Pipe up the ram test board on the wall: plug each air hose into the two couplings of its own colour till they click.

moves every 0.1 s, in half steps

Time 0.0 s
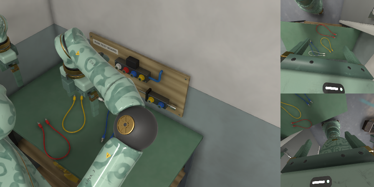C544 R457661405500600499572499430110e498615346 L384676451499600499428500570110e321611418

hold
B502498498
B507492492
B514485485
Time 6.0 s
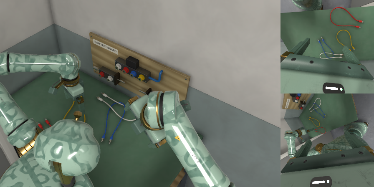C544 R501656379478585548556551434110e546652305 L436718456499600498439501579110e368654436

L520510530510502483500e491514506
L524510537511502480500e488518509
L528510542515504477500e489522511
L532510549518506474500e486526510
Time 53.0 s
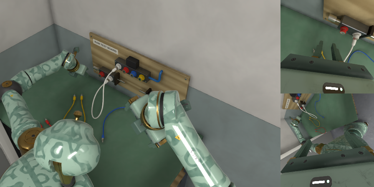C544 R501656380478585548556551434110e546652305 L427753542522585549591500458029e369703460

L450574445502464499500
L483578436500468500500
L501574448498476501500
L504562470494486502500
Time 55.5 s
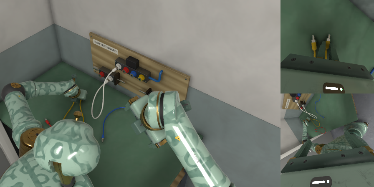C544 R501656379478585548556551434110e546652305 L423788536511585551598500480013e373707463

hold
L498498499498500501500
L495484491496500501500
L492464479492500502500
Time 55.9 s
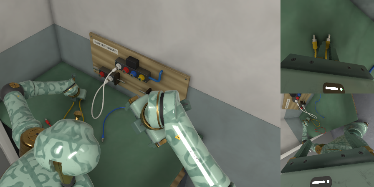C544 R501656380478585547556551434110e546652305 L422786535510587549598500480012e372707462

L488442456488500503500
L488430433486500502500
L491426413484500502500
L497426404482500503500
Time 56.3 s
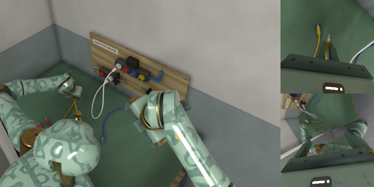C544 R501656380478585547556551434110e546652305 L420771519508591540598500480012e362702455

L508430398482500503500
L520436395485500504500
L534444396486502504500
L551450397486504502500e505500505
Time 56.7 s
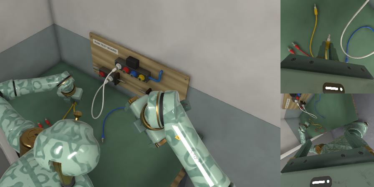C544 R501656379478585548556551434110e546652305 L425758497506595531598500479012e357699450

L568458405488508501500e521510523
L584466413490514503500
L601476427494518502500
L613488441498520501500
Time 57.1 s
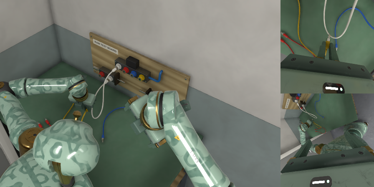C544 R501656379478585548556551434110e546651305 L444751479508597525595501468012e366701458

L620496460501520498500
L624502475503520497500
L624508492507520496500
L624514506509522495500
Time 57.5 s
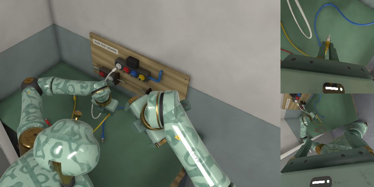C544 R501656380478585548556551434110e546651305 L471752476513595527589501454012e390706471

L619518520511522493500
L616520531514520490500
L606520542515516488500
L593518547515510488500
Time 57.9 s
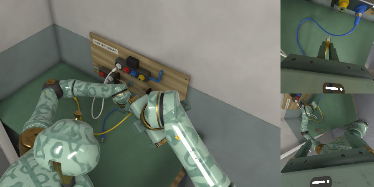C544 R501656380478585548556551434110e546651305 L496757483523592533582500442012e410711474

L575514546514506490500
L555510543514502490500e537506498
L536504536511500493500
L521500525507500494500
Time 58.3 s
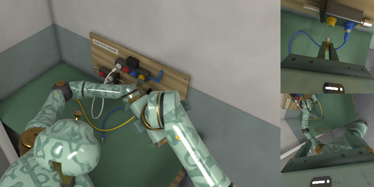C544 R501656380478585548556551434110e546652305 L507759491528587539581500441012e420713473

L508500514
hold
L498498501502500499500
hold
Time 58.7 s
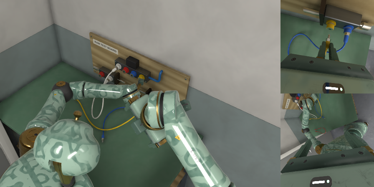C544 R501656380478585548556551434110e546652305 L508759492529587541581500441012e420714473

hold
L504498507
L508498514
L508498514
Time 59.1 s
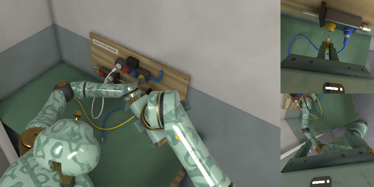C544 R501656380478585548556551434110e546652305 L509759495529587540581500441012e421714473

L507498511
L506498509
L504498507
L504498507
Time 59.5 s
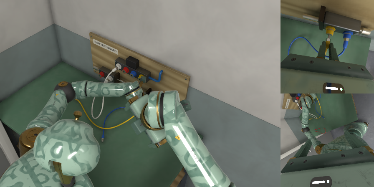C544 R501656380478585548556551434110e546652305 L510759496529587541581500441012e422714473

L506498507
hold
hold
hold
L506498509
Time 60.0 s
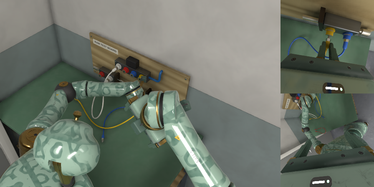C544 R501656379478585548556551434110e546652305 L511759497529587540581500441012e423714473

L510500516
L513500519503500497500
L516502521505500497500
L517502524507500496500
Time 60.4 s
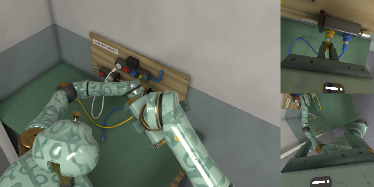C544 R500656379478585548556551435110e546652305 L512759499529587541581500441012e425714473

L516502523
L514500521503502497500
L513500519501502498500
L507500512
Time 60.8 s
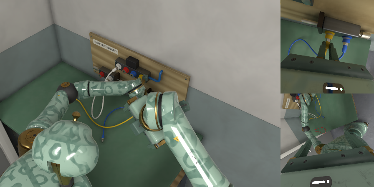C544 R500656379478585548556551435110e546652305 L513759499528588539581500441013e426714473

L503500505
L500498500
L497498497
hold
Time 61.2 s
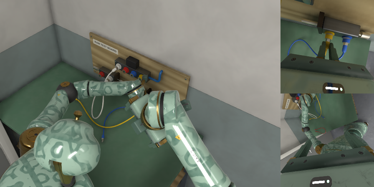C544 R501656380478585548556551434110e546652305 L513759499530586541581500441013e425714473

L499498496500500500500
hold
hold
L497498497500500500516
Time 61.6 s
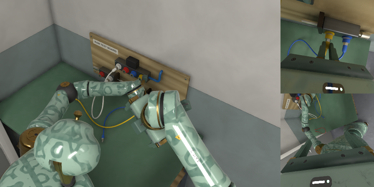C544 R501656380478585548556551434110e546652305 L513759499530586541581500441013e425714473

hold
hold
L499498498
L498496499
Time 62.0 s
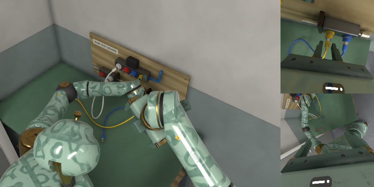C544 R501656380478585548556551434110e546652305 L512759499530586541581500441029e424714473

L489482490498500501500
L474466480
L446454469497496503500
L418450464495490503500
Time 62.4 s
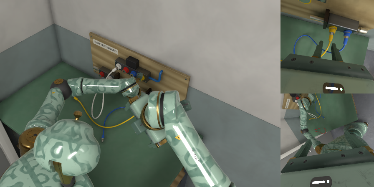C544 R501656380478585548556551434110e546652305 L506753495528587540581500442029e419711474

L396454466493478504500
L381464472491468505500
L373474482489462505500
L369484490489456505500
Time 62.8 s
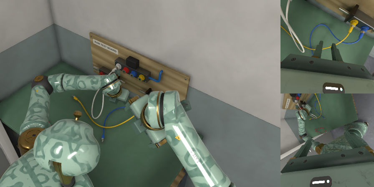C544 R501656380478585548556551434110e546652305 L478744489516590540593499465029e401705473

L367492498489452505500
L367498507490452503500
L368506517490452503500
L370512526490452503500
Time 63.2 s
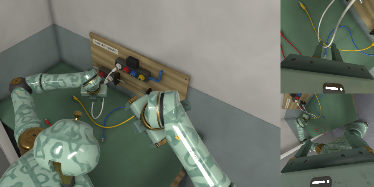C544 R501656379478585548556551434110e546652305 L449745491501593536600499499029e380703467

L373520536490452501500
L378528545492452500500
L389536557494454500500
L400544568494452500500
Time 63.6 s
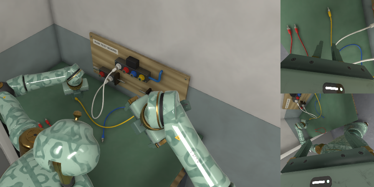C544 R501656379478585548556551434110e546652305 L424751502490595529594500535029e365701457

L418552582496454499500
L437560591498458499500
L465564592500468500500
L487564590502478501500
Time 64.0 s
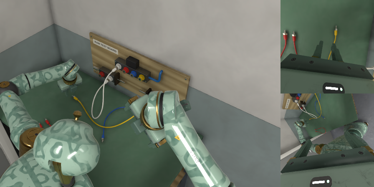C544 R501656380478585548556551434110e546652305 L413763519484596522581500559029e368702460

L506556577505488503500
L516548558
L516536537
L512524522504502501500
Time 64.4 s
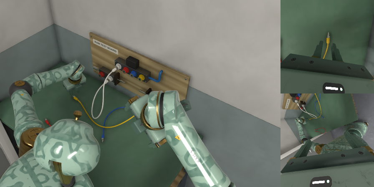C544 R501656380478585548556551434110e546652305 L415775533481595523578500563029e379707466

L507512511
hold
L502500499501500502500
hold
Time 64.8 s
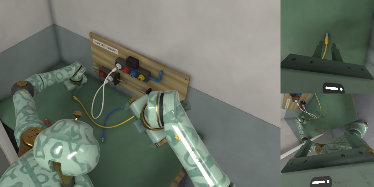C544 R501656380478585548556551434110e546652305 L415776534480595524578500563029e381708467

L500498500500500500500
L499500498
L498516501499492498500
L498532501497484497500
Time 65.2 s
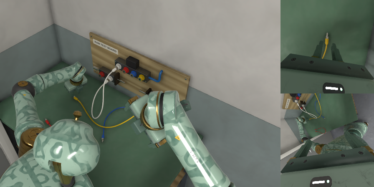C544 R501656379478585548556551434110e546652305 L415778534480595523575500566029e382709467

L499540502495478495500
L497542503495476495500
L497536503497484497500
L495528503
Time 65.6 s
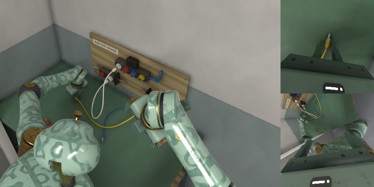C544 R501656380478585548556551434110e546652305 L415787535480597517565500576029e386712469

L494520502
L496512501
L498506501
hold
hold
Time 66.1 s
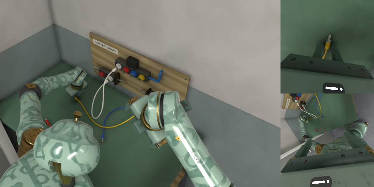C544 R501656379478585548556551434110e546652305 L414789535480597517565500576028e387713469

L500502500
hold
hold
L498500501500500500472
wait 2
